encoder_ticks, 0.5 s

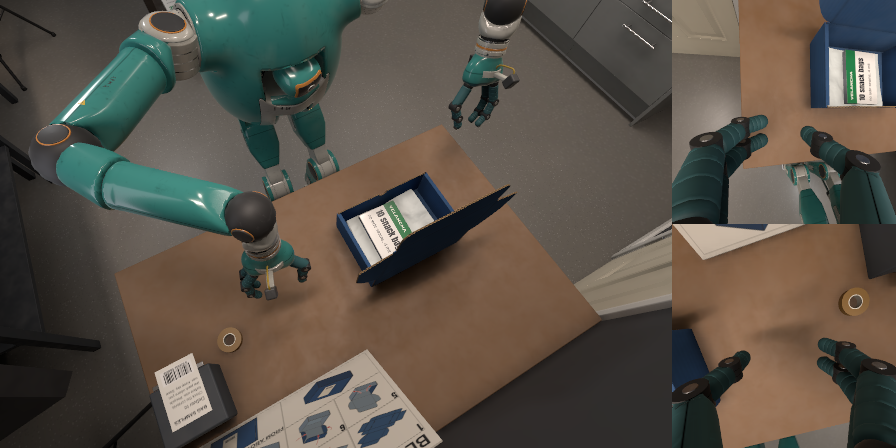R joints 113 71 -80 95 -88 83 -27, 582 -243 126, 17 -3 -98, -23 -97 -1, 74, tips 0 -46 146, 12 45 147, -12 45 147. L joints 72 108 -35 127 -77 69 -45, 446 303 175, 32 -19 -93, -6 -98 18, 35, tips 0 27 146, 12 -26 147, -12 -25 147. Torso joints 399. Base. Camera 780 -229 808, -35 20 -92, 47 89 1
3334,2856,1138,3131,1046,2989,1740,74,0,-46,146,12,45,147,-12,45,147,2873,3271,1651,3497,1177,2830,1540,35,0,27,146,12,-26,147,-12,-25,147,399,0,0,2048

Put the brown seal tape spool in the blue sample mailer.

3294,2932,1119,2984,1066,2960,1571,75,0,-47,146,12,46,147,-12,46,147,2872,3269,1650,3496,1174,2831,1541,36,0,27,146,12,-26,147,-12,-26,147,399,0,0,2048
